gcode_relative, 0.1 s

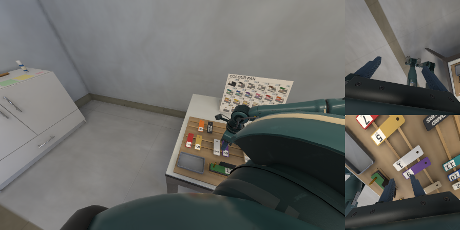R 228 -467 105, -1 0 -100, 26 -97 0, 41. L 405 340 400, 0 0 -100, 0 -100 0, 110. Base. Head -35 41. Camera 99 -48 612, 62 -43 -66, -57 -82 0

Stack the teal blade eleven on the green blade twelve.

T1 G91 G1 X6.9 Y-22.7 Z-4.1 A-0.1 B0.2 C-6.0 S40.6
